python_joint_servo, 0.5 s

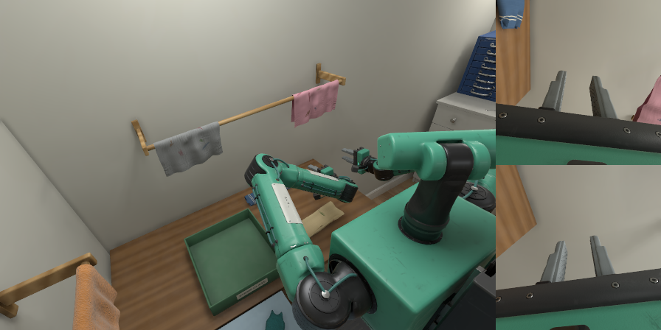R joints 92 78 -116 131 -17 -55 15, 593 -361 999, 99 0 -16, 16 0 99, 32. L joints 102 -11 -118 101 24 -99 35, 587 -152 999, 99 0 -16, 16 0 99, 32. Torso joints 597. Base. Camera -105 431 1730, 74 -30 -60, -46 -88 -13
right.servo_j([1.610, 1.362, -2.019, 2.294, -0.298, -0.955, 0.262])
right.gripper.move(0.032)
left.servo_j([1.774, -0.187, -2.063, 1.769, 0.412, -1.735, 0.609])
left.gripper.move(0.032)
torso.move(0.597)
base.move(0.000, 0.000, 0.000)

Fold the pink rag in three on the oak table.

right.servo_j([1.516, 1.316, -1.971, 2.166, -0.743, -1.041, 0.548])
left.servo_j([1.754, -0.247, -2.140, 1.627, 0.146, -1.827, 0.604])
